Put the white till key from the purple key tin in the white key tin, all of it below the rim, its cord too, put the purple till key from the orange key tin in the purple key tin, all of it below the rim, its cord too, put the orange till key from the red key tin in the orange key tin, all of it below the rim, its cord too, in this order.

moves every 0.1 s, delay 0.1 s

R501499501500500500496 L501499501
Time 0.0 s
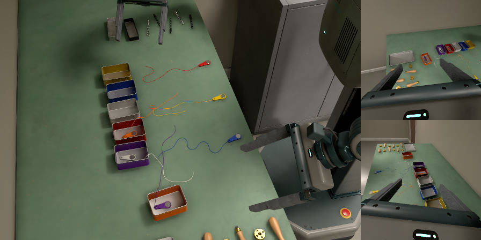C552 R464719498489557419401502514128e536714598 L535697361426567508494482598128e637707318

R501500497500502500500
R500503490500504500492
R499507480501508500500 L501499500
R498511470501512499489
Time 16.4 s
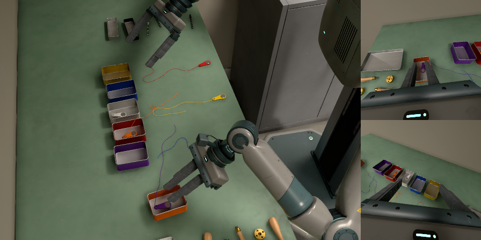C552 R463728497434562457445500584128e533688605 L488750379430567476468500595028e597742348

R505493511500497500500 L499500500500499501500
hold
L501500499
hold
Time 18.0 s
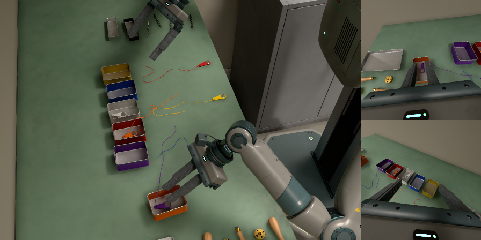C552 R464726501436562455442500582128e538685611 L488751379430567475467500594028e596743349

L496516498e499490491
L495521498500499500500e499481484
L497523498500499500500e499477481
L500522499e499476481
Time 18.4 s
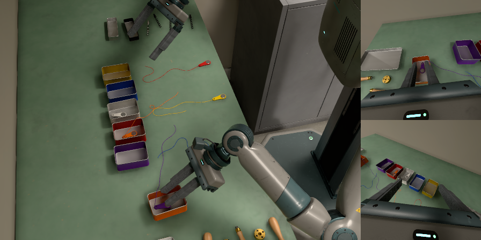C552 R464726501436562455442500582128e538686611 L486756378430567474466500594028e596740346

L501519500e498476483
L501516500e497477485
L501513499e496481489
hold
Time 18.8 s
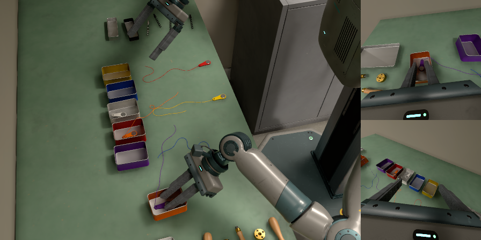C552 R464726501436562455442500582128e538685611 L486764378430566473465501594028e595730339

hold
hold
L501499500500500500472
hold
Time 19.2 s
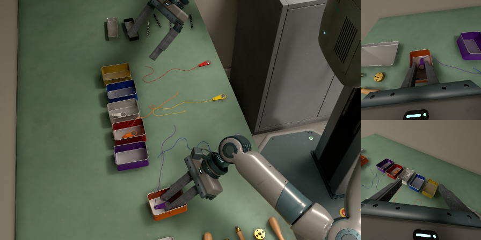C552 R464726501436562455442500582128e538685611 L486765378430567474465500594028e595729338

hold
hold
L501499500502500497500
L500500500504500490500
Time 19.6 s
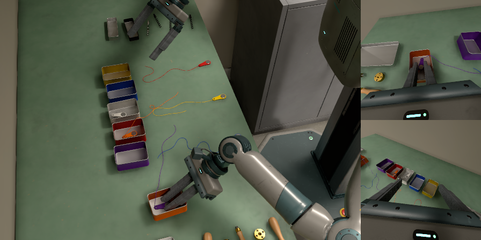C552 R464726501436562455442500582128e538685611 L486765378430567474465500594020e595729338

L500500500506500484500
L500500500507500481500
L500499500507500481500
L501497500506500484500
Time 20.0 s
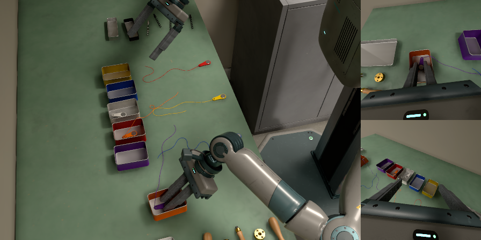C552 R464726501436562455442500582128e538685611 L486766378444580479465500594020e588724339

L501497501504500489500
hold
L501498500501500498500
hold
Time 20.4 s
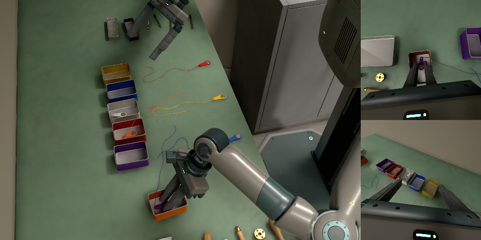C552 R464726501436562455442500582128e538685611 L486765378454587483465500594020e584722340

hold
hold
L501488500
L500475500
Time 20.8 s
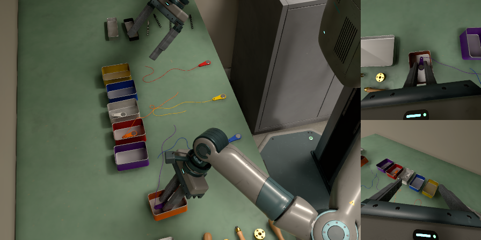C552 R464726501436562455442500582128e538685611 L486764378455587483465500594020e584722340

L500456500
L501443501
L502435504500501501500
L503434508499501502500
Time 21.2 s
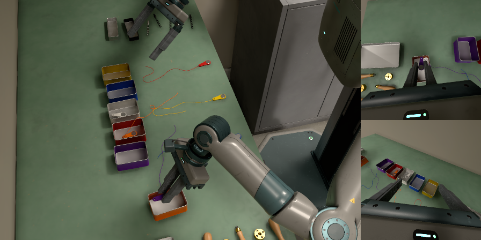C552 R464726501436562455442500582128e538685611 L486747378454587483465500594020e580714339

L504433513499501503500e480469501
L504434517498501504500e480460499
L505434520498502505500e481452498
L505434521498502505500e484441495
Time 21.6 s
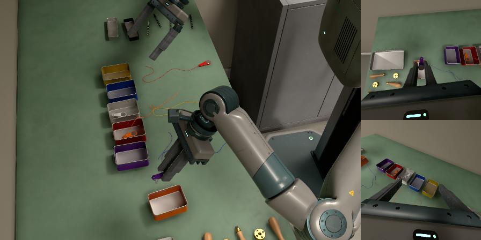C552 R464726501436562455442500582128e538685611 L487723384449584482467500594020e573701338

L506434521499502505500e486440497
L506434520499502505500e488437500
L505437520499502506500e491438500
L505441520499502506500e495441502
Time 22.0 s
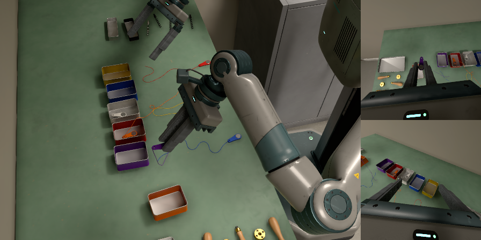C552 R464726501436562455442500582128e538685611 L488703390444581482469500595020e570685338

L505449517499502506500e498449503
L504458513499502505500
L503470507499502505500
L502479503499502506500
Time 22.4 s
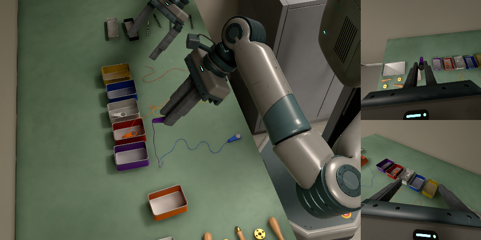C552 R464726501436562455442500582128e538685611 L489686396438576482471500596020e569666338

L501485500499502506500
L501487500498502506500
L497483504498502506500
L492477509498502506500
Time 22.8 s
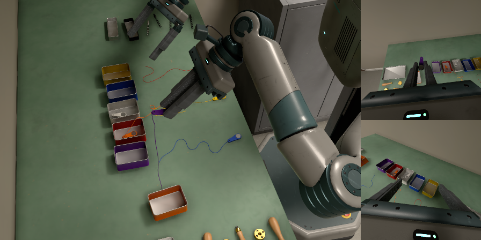C552 R464726501436562455442500582128e538685611 L489680396432571482474499596020e569663338

L485471516499502506500
L479470521499501506500
L476475525498501506500
L475482526498502506500
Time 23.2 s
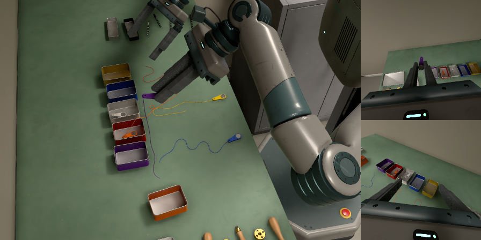C552 R464726501436562455442500582128e538685611 L483671402427567482475499597020e566660342

L475490526498502506500
L475495524498502507500
L475499524498502507500e483502519
L476500524499502507500e485501518
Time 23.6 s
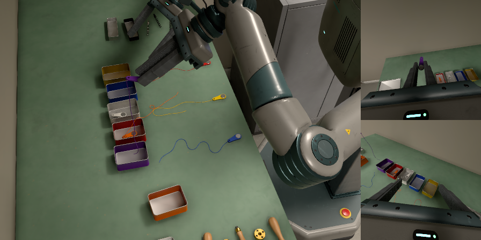C552 R464726501436562455442500582128e538685611 L473668412422560482478500597020e557658352

L480500521499502505500e487501516
L485500516499501504500e489504513
L492499509
hold
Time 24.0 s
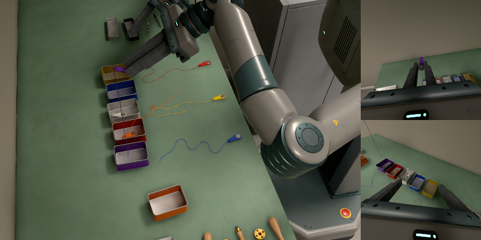C552 R464726501436562455442500582128e538685611 L466668418419556482479500598020e553658356

hold
hold
hold
hold
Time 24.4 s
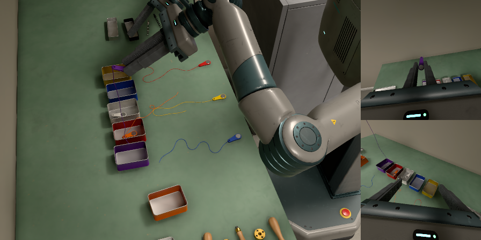C552 R464726501436562455442500582128e538685611 L466668418419556482479500598020e552659357

hold
hold
hold
hold
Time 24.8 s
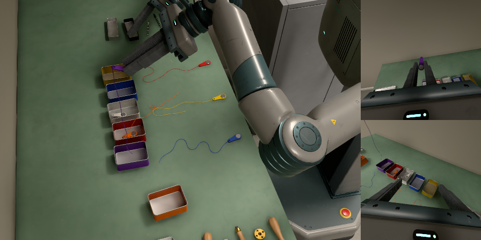C552 R464726501436562455442500582128e538685611 L466668418419556482479500598020e552659357

hold
hold
hold
hold
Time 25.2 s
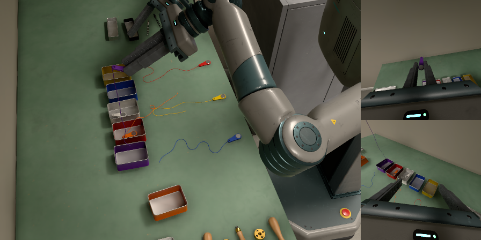C552 R464726501436562455442500582128e538685611 L466668418419556482479500598020e552659357

hold
L501507499500501500509
L501517499
L501532499501500499500
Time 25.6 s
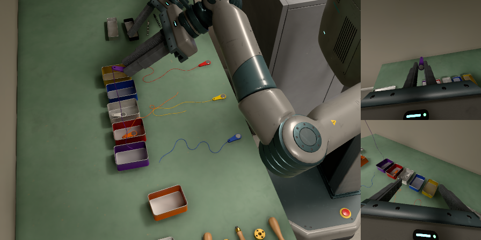C552 R464726501436562455442500582128e538685611 L466670419419556483479501598020e552659357

L501543499
L501552499501500498500
L502557500500500498500
L502559499500500497500e502532496
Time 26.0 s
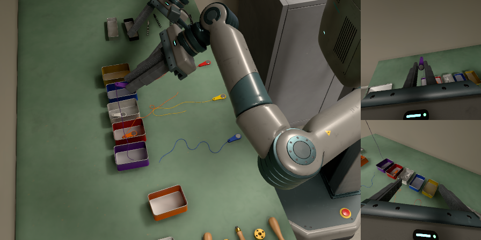C552 R464726501436562455442500582128e538685611 L466688418420558483479500598021e553671354

L502560500501500497500e503532496
L501559499501500497500e504532496
L501560500e503533499
L501560500500500498500e504535499
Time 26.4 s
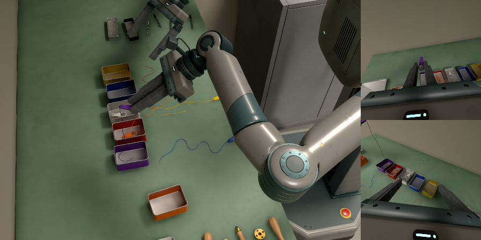C552 R464726501436562455442500582128e538685611 L466710418422560483479500598021e554682353

L500559500501500498500e504534501
L498557500501500497500
L495556499501500497500
L492555500501501497500
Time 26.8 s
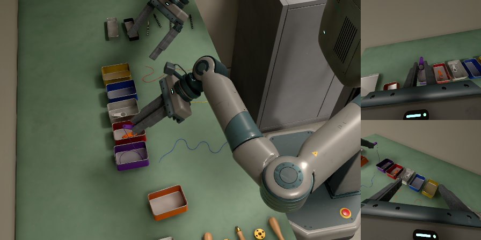C552 R464726501436562455442500582128e538685611 L465728418424563484479500598021e555690354

L490553500501501497500
L490551500501500497500e500524509
L491549500501500497500e499522510
L494544499e501521508
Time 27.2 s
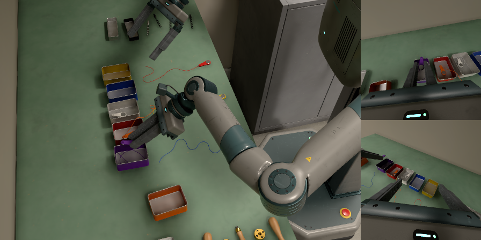C552 R464726501436562455442500582128e538685611 L461747419426566485479500598021e555701356

L496538499e502520507
L495531499e501516507
L493526498
L494519498
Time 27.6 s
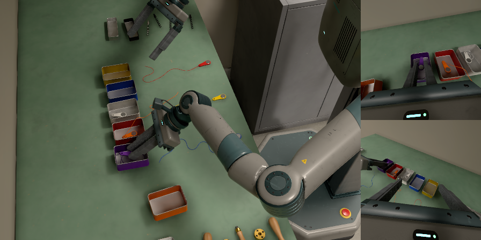C552 R464726501436562455442500582128e538685611 L458761418427567485480500598021e556707358

L497512499
L500506499
hold
hold
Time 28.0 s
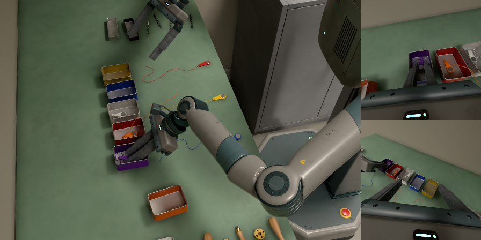C552 R464726501436562455442500582128e538685611 L457765418427567485480499598021e556710360

L501500500500500500509
hold
hold
hold
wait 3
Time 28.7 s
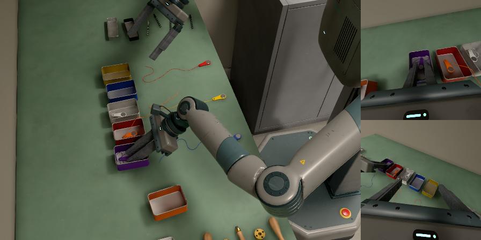C552 R464726501436562455442500582128e538685611 L457765418427567485480500598021e556710360

hold
L501500500500500500510
L501500500500500500506
hold
L501499499
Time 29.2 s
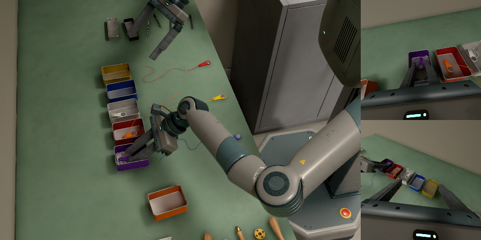C552 R464726501436562455442500582128e538685611 L457766418427567485480500598030e556710360

L501497499
L501490499
L501479499
L501464500
